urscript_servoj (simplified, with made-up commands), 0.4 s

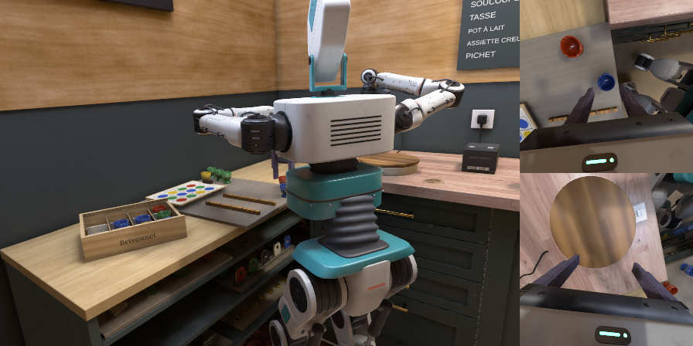R joints 155 78 -132 117 -70 104 -143, 338 -384 213, 0 0 -100, 0 100 0, 128. L joints 94 16 -88 105 -85 92 31, 372 7 99, -1 0 -100, -86 -52 1, 60. Torso joints 324. Base. Camera -813 595 457, 90 -37 -25, -39 -92 -5
right: servoj([2.7027, 1.3671, -2.3113, 2.0478, -1.2240, 1.8169, -2.4981])
right: rq_move(0)
left: servoj([1.6343, 0.2731, -1.5414, 1.8389, -1.4905, 1.6034, 0.5389])
left: rq_move(136)
set_torso([0.324])
set_base([0.000, 0.000, 0.0000])

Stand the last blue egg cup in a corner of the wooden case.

right: servoj([2.7027, 1.3680, -2.3112, 2.0471, -1.2236, 1.8168, -2.4990])
left: servoj([1.6236, 0.2636, -1.5495, 1.8339, -1.5076, 1.5901, 0.5407])
